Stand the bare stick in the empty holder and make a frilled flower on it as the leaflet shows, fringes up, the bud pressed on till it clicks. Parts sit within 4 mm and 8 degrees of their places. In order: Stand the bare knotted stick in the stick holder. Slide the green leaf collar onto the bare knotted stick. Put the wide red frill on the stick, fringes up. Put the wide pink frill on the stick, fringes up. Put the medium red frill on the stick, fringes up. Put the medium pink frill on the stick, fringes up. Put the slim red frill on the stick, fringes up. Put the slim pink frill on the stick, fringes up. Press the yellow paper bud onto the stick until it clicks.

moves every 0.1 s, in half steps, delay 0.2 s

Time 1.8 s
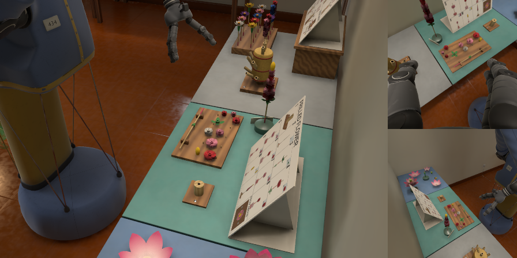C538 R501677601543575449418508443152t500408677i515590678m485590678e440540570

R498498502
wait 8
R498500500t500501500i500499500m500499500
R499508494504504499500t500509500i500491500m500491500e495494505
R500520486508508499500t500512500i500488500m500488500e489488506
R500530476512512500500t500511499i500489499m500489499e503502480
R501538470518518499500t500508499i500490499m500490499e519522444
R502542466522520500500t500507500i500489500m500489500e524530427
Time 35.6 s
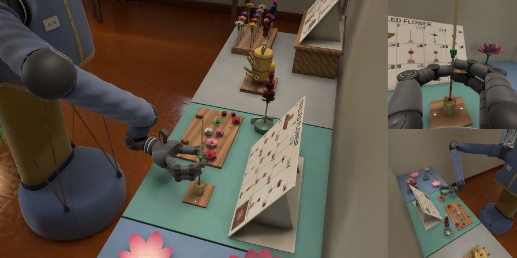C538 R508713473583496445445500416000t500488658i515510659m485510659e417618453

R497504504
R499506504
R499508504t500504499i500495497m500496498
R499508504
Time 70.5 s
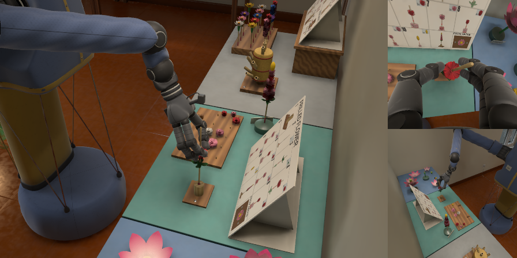C538 R507697475545583467465483408032t500471676i515522677m485529678e388584445

R500502502t500499500i500501500m500501500
Rt500498500i500503500m500502500
Rt500497500i500504500m500503500
Rt500496500i500505500m500504500
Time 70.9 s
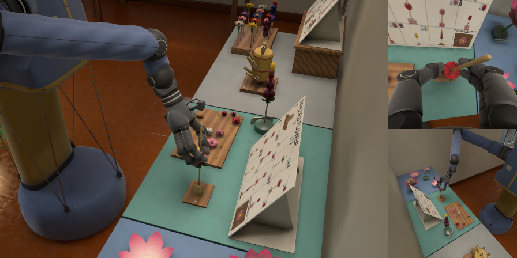C538 R507701475545583467465483408033t500470676i515522677m485530678e389587444

Rt500495500i500509501m500505500
Ri500508501m500503500
Ri500507501
hold
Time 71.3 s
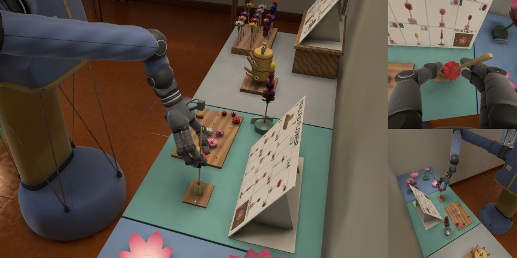C538 R507701475545583467465483408043t500466677i515528677m485534678e389587444

hold
hold
R491486507
R480478513
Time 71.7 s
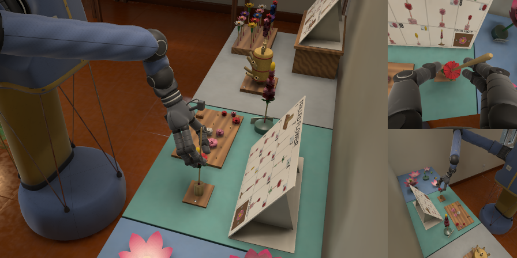C538 R507701475545583467465483408049t500464676i515534678m485535678e389587444

R463478528498502500500
R452486547498506500500e505484509
R460508568500518500500e551480533
R480528584500528502500e603484562
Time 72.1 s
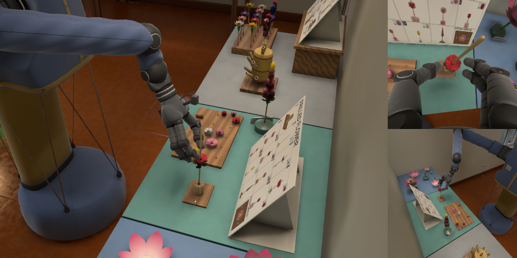C538 R501698479545582466464482408049t500464676i515534678m485535678e387585444

R507540590499530504500t500504499i500497499m500496499e632492583
R528542590500530502500t500502500i500499500m500498500e637502592
R539538585500528502500t500506499i500496499m500496499
R545536584500526502500t500500501i500500501m500500501
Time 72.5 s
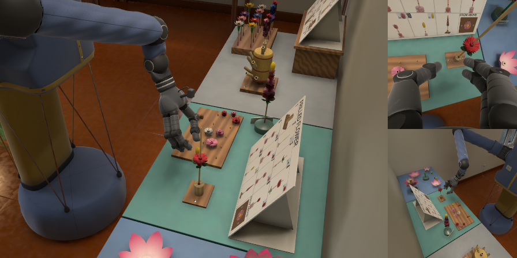C538 R499704496538583459447483417046t500465676i515533677m485534678e405581456

R551534583500526500500
R551536583500524500500
R547540583498524500500t500499500e595538601
R543542584498524500500e586536603
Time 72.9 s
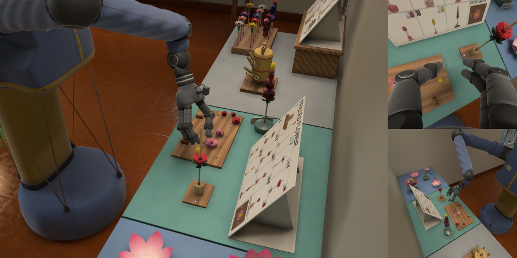C538 R509713513528583452432482429044t500466677i515533678m485533678e432584477

R534542577500520498500e572518605
R524542563500516498500e556496604
R516534541e538486587
R507526521500502500500e521486558
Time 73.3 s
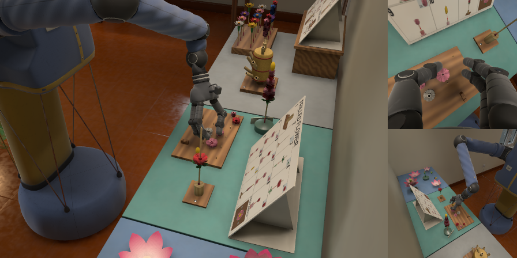C538 R518722530520583448421482442045t500466677i515533678m485533679e450590499

R501514508e510492528
hold
hold
hold
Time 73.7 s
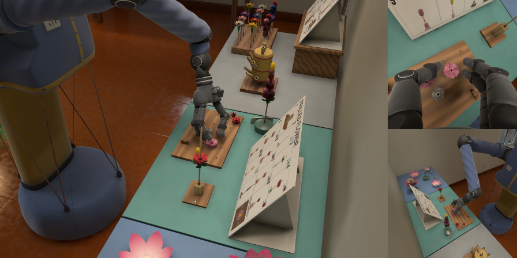C538 R520728534519583447419482444045t500466677i515533678m485533679e456586514

hold
hold
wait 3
R496508497
R493518495
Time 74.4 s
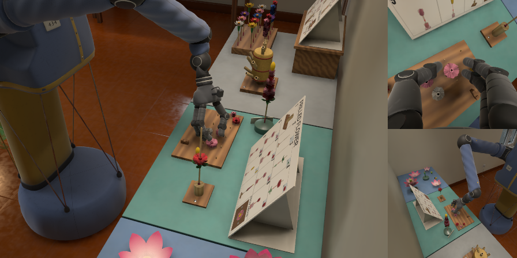C538 R520728534519583447419482444045t500466677i515533678m485533679e456586514

R494524497
R498522500
R498516502
R498510502
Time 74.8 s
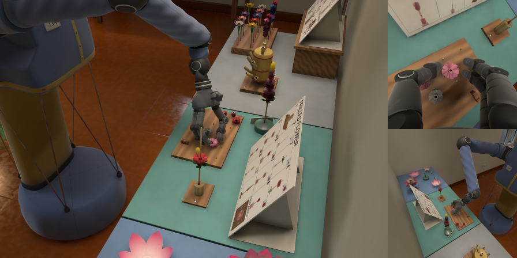C538 R519732533519583447419482444045t500466677i515533678m485533679e457589513

R500504502
R500500502
hold
Rt500504500i500495500m500495500
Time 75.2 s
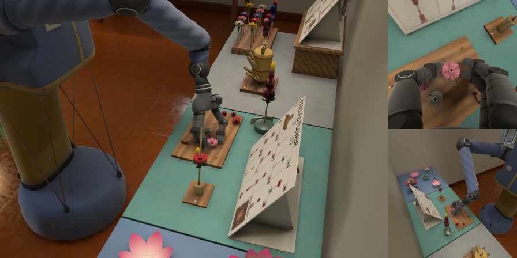C538 R519735533519583447419482443045t500466677i515533678m485533679e457591513

Rt500505500m500494500
Rt500505500i500494500m500494500
Rt500502500i500499500m500498500
Rt500503499i500498499m500497499
Rt500505498i500497499m500495498
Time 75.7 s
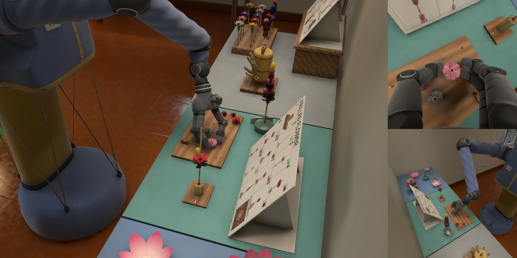C538 R519735533519583447419482443037t500469677i515529678m485529679e457591513

hold
Rt500506498i500496499m500493498
Rt500505499
hold
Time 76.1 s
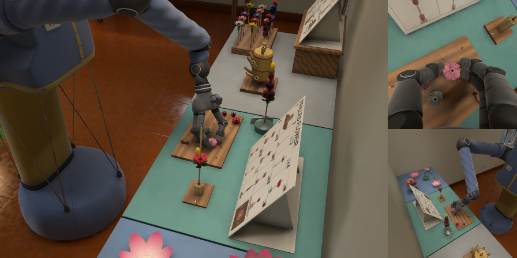C538 R519735533519583447419482443034t500471676i515526678m485529678e457591513

hold
R498484502
R498464500
R494442489
R488426476
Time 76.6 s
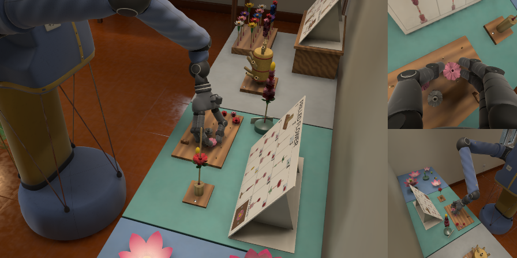C538 R519734533519583447419482443032t500472676i515523677m485529678e457591513

R483416459500492500500e453438456
R477416443500484500500e437432439
R474418435500480500500
R475420433500476502500
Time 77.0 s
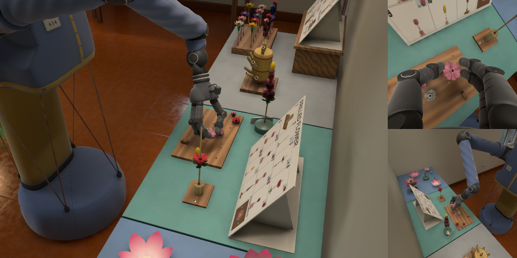C538 R517722529520583448420483443032t500472676i515523677m485529678e450579506

R473420433500474502500
R473420433500474500500
R471420432500476500500e394458418
R471418432500476500500e387462421
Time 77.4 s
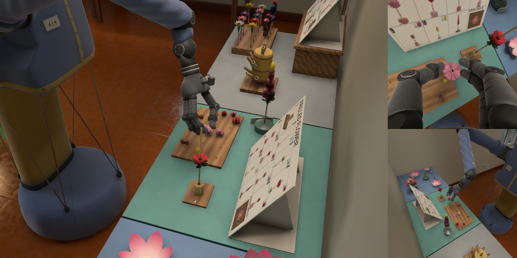C538 R512704514528583452431482430032t500472676i515523677m485529678e431565489

R472416435498474500500e382472420
R472418435498476500500e379482421
R473422433500476500500e377490425
R473424431500478500500e378502427
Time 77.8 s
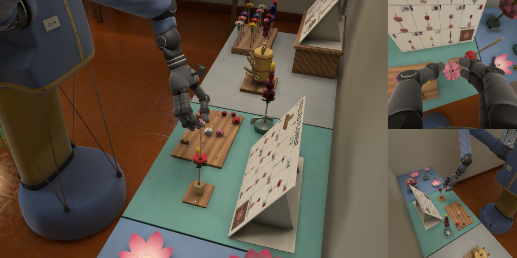C538 R505685498538583459448482417032t500472676i515523677m485529678e406556472

R475434431500482500500e391536421
R480450436500488500500e414566419
R490470448500494500500e446568436
R498486463e473542465
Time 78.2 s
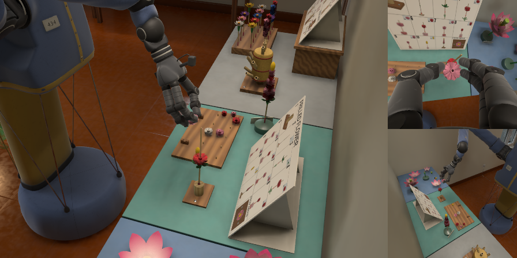C538 R499669483544583465462482409032t500472676i515523677m485529678e380557456

R501494484e490518486
Re497508495
hold
hold
